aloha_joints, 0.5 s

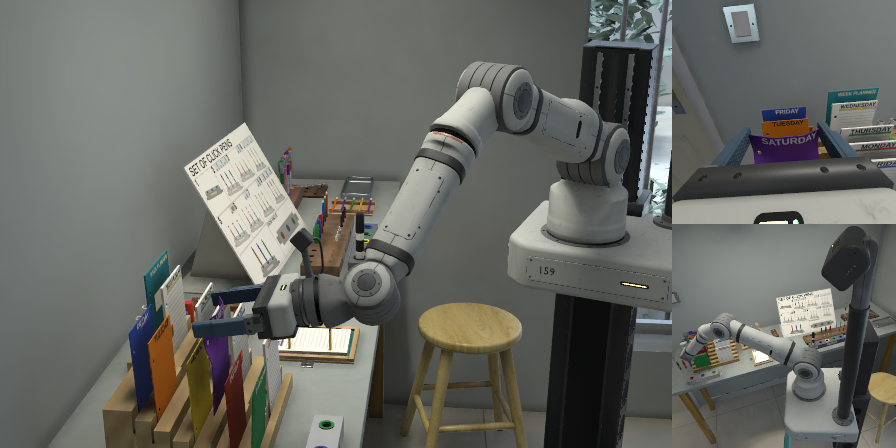R joints 13 62 71 74 -59 -46, 788 -359 1021, 34 -93 -17, -94 -34 0, 94. Torso joints 554. Base. Camera 1723 303 1531, -85 -43 -32, -45 89 0
[0.229, 1.077, 1.231, 1.293, -1.030, -0.812, 0.86, 0.554, 0.000, 0.000, 0.000]

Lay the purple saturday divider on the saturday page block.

[0.268, 0.835, 1.471, 1.244, -0.991, -0.872, 0.85, 0.554, 0.000, 0.000, 0.000]
